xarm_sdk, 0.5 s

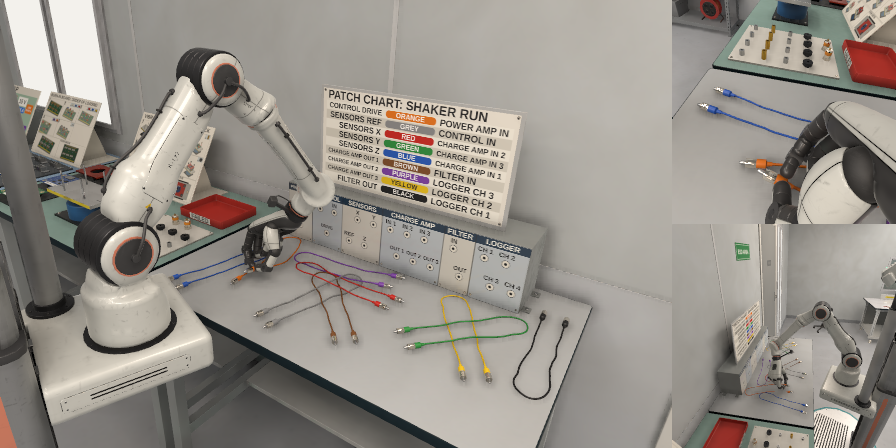R 426 196 27, -38 -16 -91, -13 98 -12, 0, tips 26 53 154, 26 80 156, 9 63 90, -14 60 80, -31 60 72. Base. Camera -87 -875 705, 54 74 -41, 82 -58 3
arm.set_servo_cartesian([425.5, 195.8, 26.6, -172.6, -23.0, -175.3])
arm.set_gripper_position(0)
arm.move_thumb(25.8, 53.2, 154.2)
arm.move_index(25.9, 80.0, 155.9)
arm.move_middle(9.0, 63.1, 89.8)
arm.move_ring(-14.3, 59.8, 80.1)
arm.move_little(-31.1, 59.7, 72.3)
base.move(0.0, 0.0, 0.0)

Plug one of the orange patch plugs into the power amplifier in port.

arm.set_servo_cartesian([450.5, 228.7, 59.7, -155.8, -23.5, -208.1])
arm.move_thumb(26.8, 68.5, 146.2)
arm.move_index(28.9, 65.4, 148.0)
arm.move_middle(9.0, 63.7, 89.3)
arm.move_ring(-14.3, 61.6, 79.1)
arm.move_little(-30.4, 59.3, 72.5)
base.move(-0.1, -0.1, 0.0)
